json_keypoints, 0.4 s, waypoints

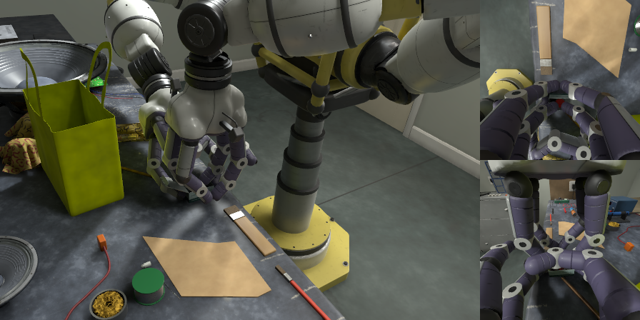R 601 343 50, 0 93 -38, 100 -1 0, 57, tips 29 -117 235, 29 -35 156, -29 44 238, -29 -39 239. L 600 371 47, 0 0 -100, 100 5 0, 0, tips 30 11 234, 29 -12 234, -29 -15 235, -29 16 236. Camera 893 975 569, -44 -70 -56, -87 48 7
{"right": {"points": [600.4, 231.7, 94.8, 562.6, 343.1, 49.6, 639.3, 342.6, 49.6], "thumb": [29.5, -116.9, 234.5], "index": [29.5, -34.6, 155.9], "middle": [-29.5, 43.9, 238.0], "ring": [-29.5, -39.1, 238.6]}, "left": {"points": [600.2, 371.5, 166.5, 610.1, 371.7, 46.5, 590.1, 370.6, 46.6], "thumb": [29.5, 11.1, 233.9], "index": [29.5, -11.8, 234.0], "middle": [-29.5, -15.1, 235.3], "ring": [-29.5, 15.7, 235.7]}}

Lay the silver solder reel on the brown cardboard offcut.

{"right": {"points": [600.4, 231.8, 94.4, 562.9, 343.2, 49.3, 639.1, 342.8, 49.2], "thumb": [29.5, -116.6, 234.7], "index": [29.5, -34.5, 155.8], "middle": [-29.5, 39.9, 237.4], "ring": [-29.5, -34.8, 237.9]}, "left": {"points": [601.1, 373.8, 208.9, 611.3, 374.0, 88.9, 590.6, 372.9, 88.9], "thumb": [29.5, 9.5, 234.0], "index": [29.5, -9.5, 233.0], "middle": [-29.5, -8.7, 233.4], "ring": [-29.5, 9.6, 232.7]}}
